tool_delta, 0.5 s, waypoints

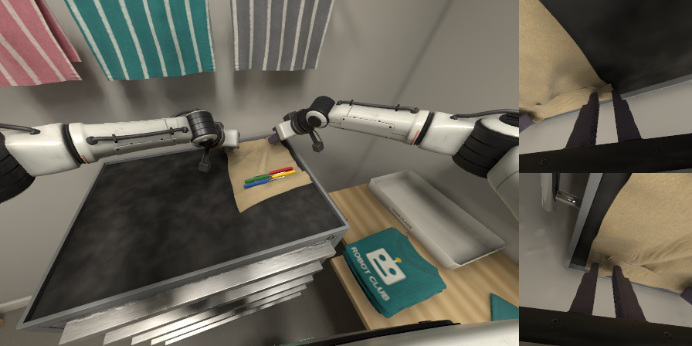R 58 386 573, -37 71 60, -84 1 -54, 22. L -120 385 523, 4 71 70, -100 0 5, 22. Base. Head -8 45. Camera 1372, 0 71 71, 100 0 0

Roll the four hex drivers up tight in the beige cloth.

R491503478 L490495478500499500500 B500500500 E500499
